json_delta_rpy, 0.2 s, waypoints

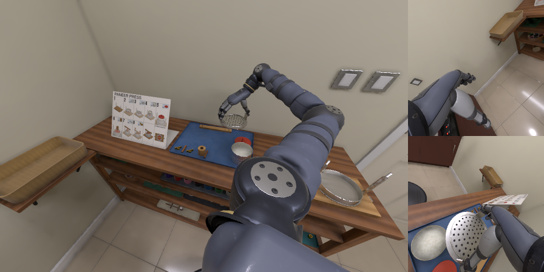R 273 -654 1092, -1 0 -100, 71 70 -1, 96, tips 16 -25 117, 21 119 116, 4 118 120, -12 111 119, -28 109 99. L 310 460 1234, 0 0 -100, -100 0 0, 96, tips 15 12 123, 21 -106 124, 4 -106 125, -13 -107 122, -28 -104 102. Base. Head -59 39. Camera 95 -73 1441, 41 -67 -63, -85 -52 0

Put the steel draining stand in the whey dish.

{"right": {"position": {"x": -0.5, "y": -0.1, "z": 0.4}, "rotation": {"roll": 0.0, "pitch": -0.1, "yaw": 0.0}, "thumb": {"thumb_x": -3.0, "thumb_y": 4.3, "thumb_z": 1.3}, "index": {"index_x": -0.4, "index_y": -14.7, "index_z": 5.8}, "middle": {"middle_x": 0.1, "middle_y": -14.7, "middle_z": 3.4}, "ring": {"ring_x": 0.0, "ring_y": 0.0, "ring_z": 0.1}, "little": {"little_x": -0.1, "little_y": 0.0, "little_z": 0.0}}, "left": {"position": {"x": 1.0, "y": -0.6, "z": 0.0}, "rotation": {"roll": 0.1, "pitch": 0.0, "yaw": 0.0}}, "base": {"forward": 0.0, "left": 0.0, "turn_left": -5.1}}
